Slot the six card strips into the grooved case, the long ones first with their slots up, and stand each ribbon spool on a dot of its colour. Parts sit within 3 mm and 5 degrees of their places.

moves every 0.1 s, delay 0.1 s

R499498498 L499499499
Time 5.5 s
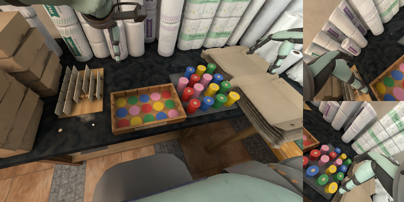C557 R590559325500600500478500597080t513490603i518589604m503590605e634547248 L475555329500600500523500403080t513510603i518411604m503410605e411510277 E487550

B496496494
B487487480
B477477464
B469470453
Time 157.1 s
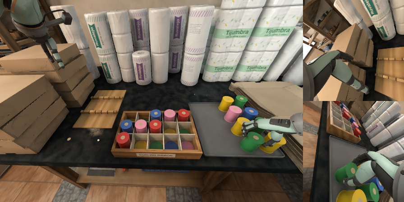C541 R587598303500600500432500574044t513510605i518567605m503567605e632548220 L414538349500600500572500431080t512510603i518411604m503410605e389512272 E514529

Rt502531492i499480496m500491498
R499497499t504540485i499473492m500486496
R499489499t503535488i499476494m500487497e499492502
R499478499t503530491i499478495e499491501
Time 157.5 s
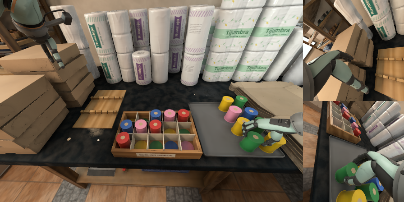C541 R587596303500600500432500574039t513515604i518566605m503567605e632546220 L414538349500600500572500431080t512510603i518411604m503410605e389512272 E514529

R496465500t502523494i500482496m501490498e499489503
R489457502t501516497i500487498m501493499e498490508
R477458506t500512498i500490499m501495500
R467466510t500509499i499493499m500496500
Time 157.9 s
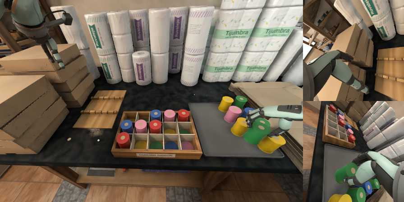C541 R581580305500600500432500574040t513513605i518566605m503567605e630542223 L414539349500600500572500431080t512510603i518411604m503410605e389512273 E514529

R458478513t500507499i499494499m500497499
R453488514t500506499i499496499m500497499
R451494514501500500500t500506499
R451498514t500510499i500494500
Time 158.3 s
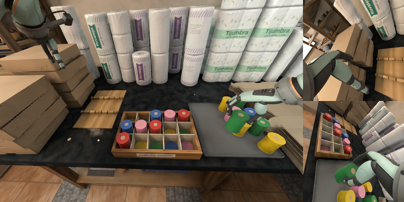C541 R561574311500600500432500574042t513511604i517566605m503566605e625543240 L414539349500600500572500431080t512510603i518411604m503410605e389512272 E514529

R451499514t501516498i500490499m501495499
R451498514t501524495i500485497m501492498
R451499514
R451499515t501521496i499487498
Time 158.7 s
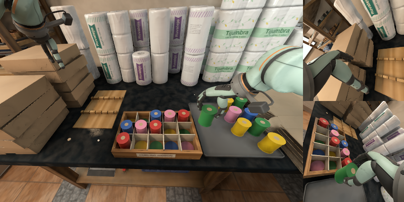C541 R539574318501600500432501574040t512513604i518565605m504566605e614543258 L414539349500600500572500431080t512510603i518411604m503410605e389512272 E514529

R451499515t502518497i499489498m500494499
R451499514t502516497i499491498m500495499
R452498514t502513498i499492499m500496499
R452498514t501511498i500493499
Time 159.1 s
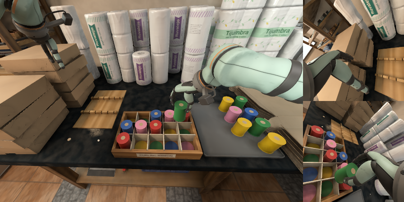C541 R517574325501600500432501574041t513512605i518565605m504566605e597541272 L414539349500600500572500431080t512510603i518411604m503410605e389512272 E514529

R452499514
R453500515t501513498i500492499m500495499
R454500514t501516497i499490498m500494499
R457501513t501518497i499489498
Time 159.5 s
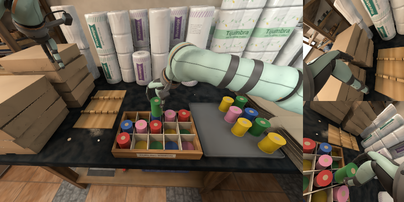C541 R496574332501600500432501574041t513512604i518565605m503566605e577540281 L414539349500600500572500431080t512510603i518411604m503410605e389512272 E514529

R468505509
R481507506t501517497
R493504503
R499501500
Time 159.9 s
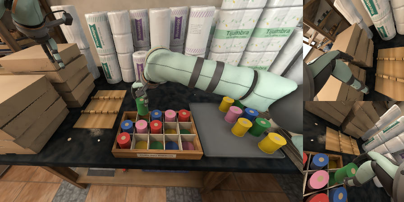C541 R486577335501600500432500574040t513512604i518565605m503566605e567542284 L415539349500600500572500431080t512510603i518411604m503410605e390512272 E514529

R501499498
hold
Rt501516498i500490499
hold
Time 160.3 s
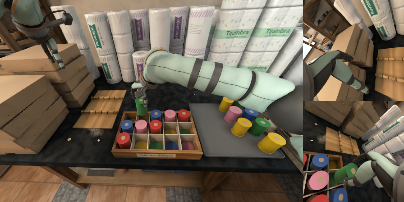C541 R485577335500600500432500574040t513512604i518565605m503566605e567542284 L414539349500600500572500431080t512510603i518411604m503410605e389512272 E514529

hold
Rt501515498i499491499m500495499
R501500499t501513498i499492499
R501507498t500512498i499493499m500496499
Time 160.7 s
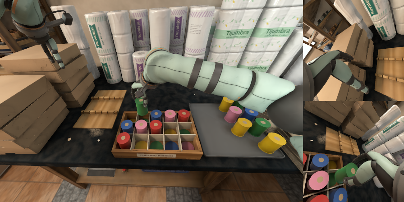C541 R485577335500600500432500574041t513512605i518565606m503566605e567542284 L414539349500600500572500431080t512510603i518411604m503410605e389512272 E514529

R501516498t500511499
R500526498
R500531498t501512499
R501527498t501514498i500492499m501495499
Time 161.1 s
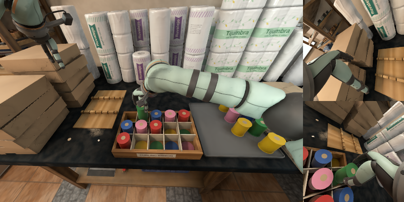C541 R485589335500600500432500574041t513512605i518565605m503566605e568549284 L414539349500600500572500431080t512510603i518411604m503410605e389512272 E514529

R501520498t501516497i500491498
R501514498t501515497
R501509499t500510498i499494499m500496499
Rt500503500i500498500m500499500
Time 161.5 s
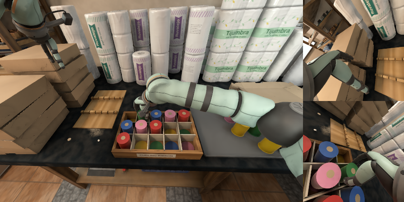C541 R485596335500600500432500574041t513512604i518565605m504566605e568553284 L414539349500600500572500431080t512510603i518411604m503410605e389512272 E514529

Rt500499500i500501500m500501500
Rt500499500i500502500m500502500
Rt500498500i500502500m500502500
Rt500498500i500503500m500503500
Rt500495500i500506500m500505500
Rt500496500i500505500m500504500
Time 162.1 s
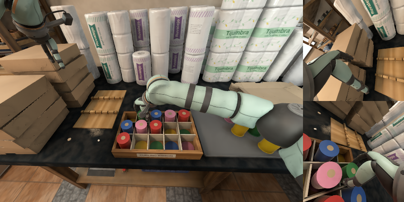C541 R485596335500600500432500574049t513508604i518570605m503570605e568554284 L414539349500600500572500431080t512510603i518411604m503410605e389512272 E514529

hold
Rt500499500
R501496498t500497500i500503500m500503500
R501488498
R504478498500501500500
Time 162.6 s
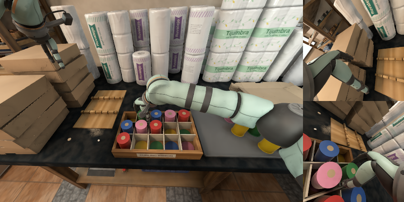C541 R485596335500600500432500574055t513505604i518573605m503573605e568553284 L414539349500600500572500431080t512510603i518411604m503410605e389512272 E514529

R515471497
R529471495500502500500e525482494
R542482492
R551493491500502500500
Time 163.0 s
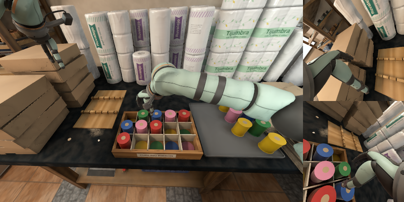C541 R495585334500600501434499575059t513503604i518575605m503575605e579546281 L415539349500600500572500431080t512510603i518411604m503410605e390512272 E514529

R554499491
R553500492499502500500
R553499491499502500500
R553499491499502500500
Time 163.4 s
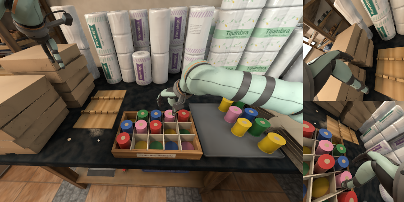C541 R517584330499600501436499577059t513503604i518575605m503575605e598547272 L414539349500600500572500431080t512510603i518411604m503410605e389512272 E514529

R554499491
R554499491500502499500
R554500491
R553500492499502500500
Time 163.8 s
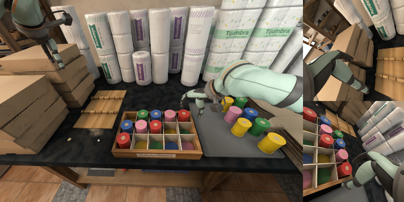C541 R541584327500600501438499579059t513503604i518575605m503575605e614548259 L414539349500600500572500431080t512510603i518411604m503410605e389512272 E514529

R553499491499502500500
R553499491
R553499491500502500500
R552500492
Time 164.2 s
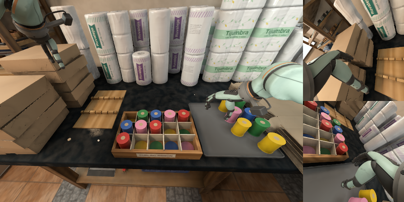C541 R561584324500600501440499580059t513503604i518575605m503575605e622548248 L414539349500600500572500431080t512510603i518411604m503410605e389512272 E514529

R550503492499502499500
R546507493499502499500
R531511495
R516513496
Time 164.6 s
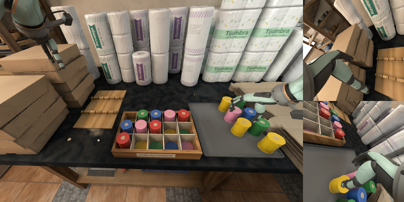C541 R584586321500600500442500582059t513503604i518575605m503575605e628548236 L414539349500600500572500431080t512510603i518411604m503410605e389512272 E514529

R506507498
R501501499
hold
hold
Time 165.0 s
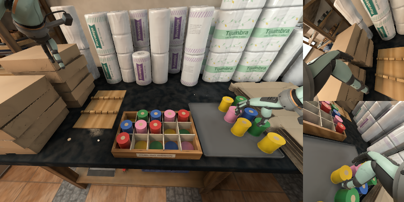C541 R588590320500600500442500582059t513503604i518575605m503575605e629549234 L414539349500600500572500431080t512510603i518411604m503410605e389512272 E514529

hold
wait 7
R500500499
R500507499
R499514499t500503500i500497500m500497500
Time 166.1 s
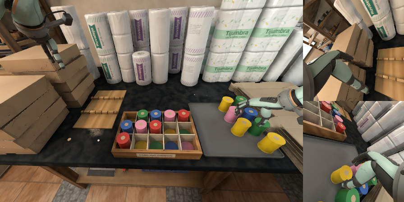C541 R588591320500600500442500582059t513503604i518575605m503575605e629549234 L414539349500600500572500431080t512510603i518411604m503410605e389512272 E514529

R499516500501501500500t500506500i499496500m500498500
R499515500t501519499i499487500m500494500
R499508499t500505500i500497500m500498500
R500502499t500497500i500501500
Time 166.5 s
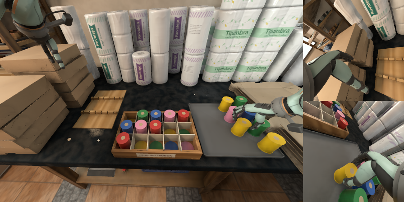C541 R587598320500600500443500582044t513513604i517568605m503571605e629552234 L414539349500600500572500431080t512510603i518411604m503410605e389512272 E514529

Rt500493500i500504500
R500499499t500501500i500501500m500497500
Rt500505500m500495500
Rt500505500
Rt500506500i500495500m500498500
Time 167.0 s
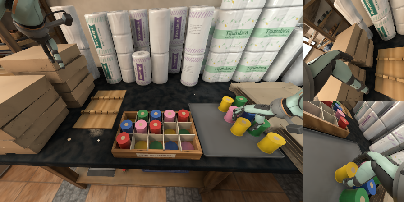C541 R588598320500600500443500582046t513511605i518571605m503568605e629553234 L414539349500600500572500431080t512510603i518411604m503410605e389512272 E514529

Rt501522496i500485499m500493499
Rt503535489i499476495m500488497
R500497499t504538485i499475494m500485496
R500488499t503536487m501484496
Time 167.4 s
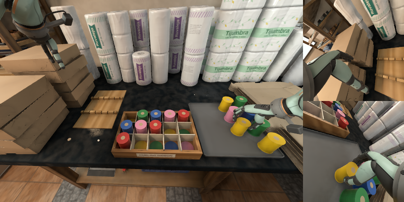C541 R588598320500600500443500582039t513515604i518567605m503568605e629553234 L414539349500600500572500431080t512510603i518411604m503410605e389512272 E514529

R499478499500499500500t502529491i500479496m501486497
R494466499t501522494i500484497m501490498
R489456500500499500500t500515497i499489499m501493499e496481508
R477458502t500510498i499493499m501495499
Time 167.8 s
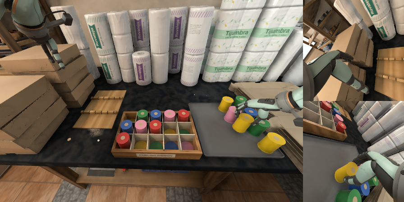C541 R587590320500600500442500582040t513515605i518567605m503567605e628549234 L414539349500600500572500431080t512510603i518411604m503410605e389512272 E514529

R465465504500498500500t500509498i499495499
R456477505t500507499i500496499m501496499
R451489505500498500500
R449495505500498500500t500511499i499494500m500495499
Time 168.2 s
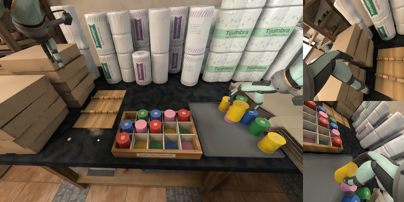C541 R572575322500600500441500580041t513513604i518567605m503567605e624543242 L414538349500600500572500431080t512510603i518411604m503410605e389512272 E514529

R449497506t501519497i499490499m500493499
R449498506501498501500t502525494i499485498m500490498
R449499505i499486498
R449498505t501521495i499487498m501491498
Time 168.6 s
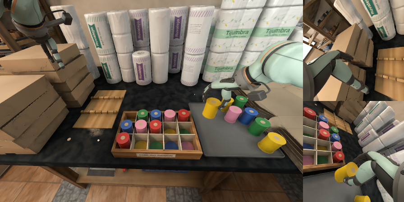C541 R550574325500600500438500579040t513514605i518567605m503567605e616542256 L414538349500600500572500431080t512510603i518411604m503410605e389512272 E514529

R450498505500498500500t501518496i499489498m501492498
R450499505t501515497i499491499m501493499
R450499505t501513498i500493499m501494499
R450498506501499501500t501511498i500494499m501495499
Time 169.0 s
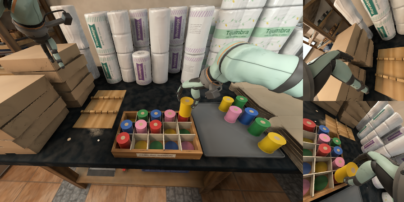C541 R527574328500600500437501577040t513514604i518567605m503567605e602541269 L414538349500600500572500431080t512510603i518411604m503410605e389512272 E514529

R450498506501498501500
R450498505
R450498505501499500500t501515498i499491500m500493499
R450498506501498501500t501520496i499488498m500492498
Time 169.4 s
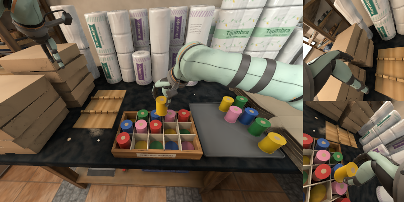C541 R504574331500600500435500576041t513513604i518567605m504567605e584539279 L414539349500600500572500431080t512510603i518411604m503410605e389512272 E514529

R450498506t501522495i499487498m500491498
R452499505501498501500t501520496i499488498
R456501505t501519496i499490498m501492498
R467504504t501517497i499490499m501493499
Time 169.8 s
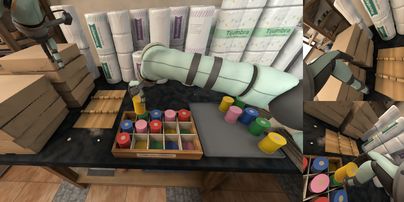C541 R479574334500600500433500574040t513513604i518566605m503567605e558539284 L414539348500600500572500431080t512510603i518411604m503410605e389512272 E514529

R480507502t501516498i499492499
R492504500t501514498m500494499
Rt500511499i499494500m500495499
R502498499t500509499i499496500
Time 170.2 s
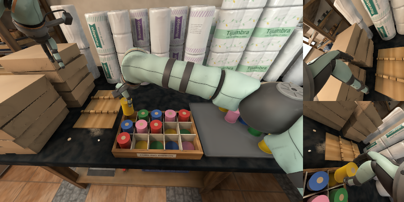C541 R471577335500600500433500574041t513513605i518567605m503567605e552540284 L415539348500600500572500431080t512510603i518411604m503410605e390512272 E514529

hold
Rt500510498i500495499m501495499
Rt500513498i500493499
Rt501515498i500492499m501494499
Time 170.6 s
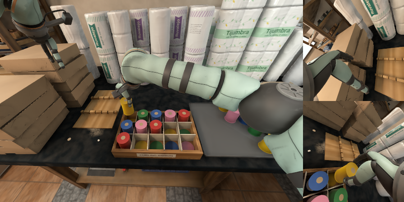C541 R471577336500600501433499574041t513513605i518567605m503567605e552540284 L415539348500600500572500431080t512510603i518411604m503410605e389512272 E514529

R502498498t501519496i499489498m501492498
hold
Rt501518497i499490499
Rt501517497i499491499m500493498
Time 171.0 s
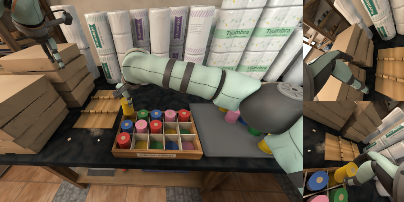C541 R471577336500600501433499574040t513513604i518567605m503567605e553540284 L415539348500600500572500431080t512510603i518411604m503410605e389512272 E514529

Rt501516497
Rt500510499i499495500m501495499
Rm501495499
hold
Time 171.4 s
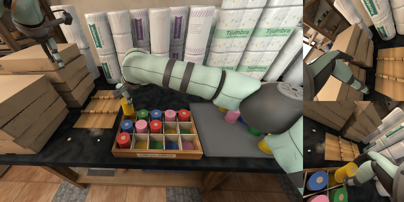C541 R471577335500600501433499574041t513513605i517567605m503567605e553540284 L415539348500600500572500431080t512510603i518411604m503410605e389512272 E514529

Rt501514498i500493499m500494499
R501503498t501517497i500491499m500493499
R501511497t501518496i500490498
R501521497t501517497e499511502
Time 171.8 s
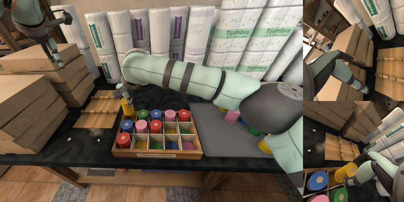C541 R471578335500600501433499574041t513513605i518567606m503567605e553541284 L415539348500600500572500431080t512510603i518411604m503410605e389512272 E514529

R501530498t500511498i499494499m501495498e499515502
R501530498t500510499i499495500m501495499
R501524498
R501517499t501514498i499493499m501494499
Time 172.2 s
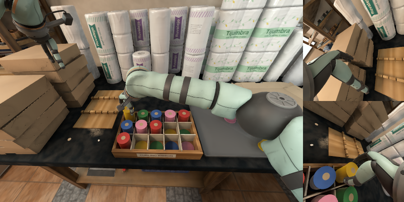C541 R471591335500600501433499574041t513513605i518567605m503567605e554548285 L415539349500600500572500431080t512510603i518411604m503410605e389512272 E514529

R501511499t501517497i499490499m501493499
R501506498t500508499i500496499m500497499
Rt500499500i500501500m499500500
Rm500501500
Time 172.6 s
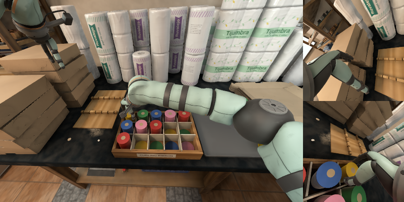C541 R471596335500600501433499574041t513513605i518567605m504567605e554551285 L415539349500600500572500431080t512510603i518411604m503410605e389512272 E514529

Rt500498500i500502500m500502500
Rt500498500i500502500m501502500
Rt500497500i500504500m500504500
Rt500495500m500504500
Rm500502500
Rm500501500
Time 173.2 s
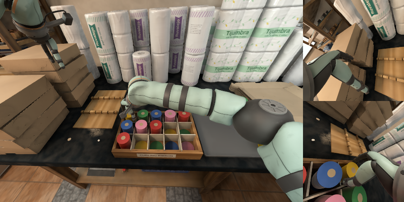C541 R471597335500600501433499574052t513508605i518572605m503572605e554551285 L415539349500600500572500431080t512510603i518411604m503410605e389512272 E514529

hold
R501492499t500497500i500503500m500503500
R501482499t500497500
R510474498
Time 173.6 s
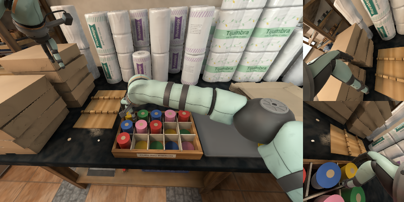C541 R471593335499600501433499574057t513504605i518574605m503575605e554549285 L415539349500600500572500431080t512510603i518411604m503410605e389512272 E514529

R524469498500501500500
R538475499500502500500
R549489500
R554497500499501499500
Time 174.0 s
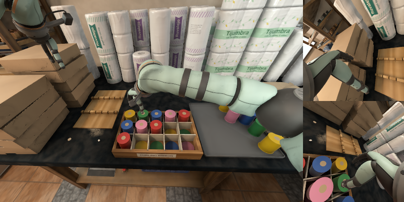C541 R483584335499600501434499575059t513503605i518575605m503575605e563544284 L415539349500600500572500431080t512510603i518411604m503410605e390512272 E514529

R555499500499502499500
R555499499
R555499499500502500500
R555499499
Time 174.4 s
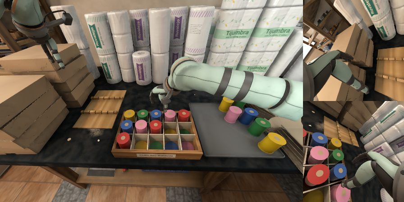C541 R507584336500600501436499577059t513503605i518575605m503575605e583545280 L414539349500600500572500431080t512510603i518411604m503410605e389512272 E514529

R555499500499501500500
R555499500499502500500
R555499500e530501479
R554499500500502499500
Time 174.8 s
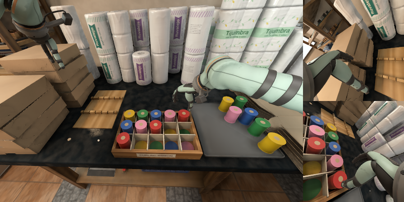C541 R534584336499600500438499578059t513503605i518575605m503575605e604547269 L414539349500600500572500431080t512510603i518411604m503410605e389512272 E514529

R554499499
R554499499500501500500
R554499500499502500500
R554499500
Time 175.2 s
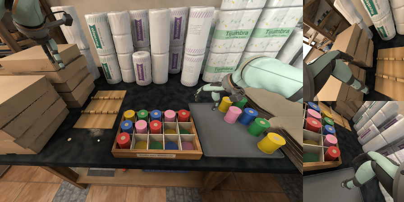C541 R555584337499600501440499580059t513503605i518575605m503575605e612548261 L414539349500600500572500431080t512510603i518411604m503410605e389512272 E514529

R554499500500502499500
R553501500
R551504500500502500500
R540509499
